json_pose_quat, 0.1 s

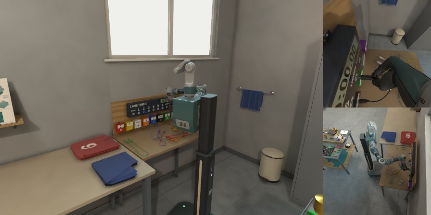R 545 -488 1007, 47 -2 -88, -52 -81 -26, 2, tips 14 34 125, 24 50 126, 6 50 126, -10 40 66, -21 39 60. Base. Camera -601 1145 1556, 59 -76 -26, -79 -61 0
{"arm": {"position": [0.545, -0.488, 1.007], "rotation": [0.066, -0.923, 0.298, -0.236], "gripper": 0.002, "thumb": [0.014, 0.034, 0.125], "index": [0.024, 0.050, 0.126], "middle": [0.006, 0.050, 0.126], "ring": [-0.010, 0.040, 0.066], "little": [-0.021, 0.039, 0.060]}, "base": [0.000, 0.000, 0.000]}

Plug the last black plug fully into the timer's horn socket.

{"arm": {"position": [0.552, -0.488, 1.007], "gripper": 0.000, "thumb": [0.017, 0.057, 0.117], "index": [0.021, 0.041, 0.122], "middle": [0.005, 0.042, 0.121], "ring": [-0.010, 0.040, 0.064], "little": [-0.021, 0.039, 0.058]}, "base": [0.000, 0.000, -0.001]}
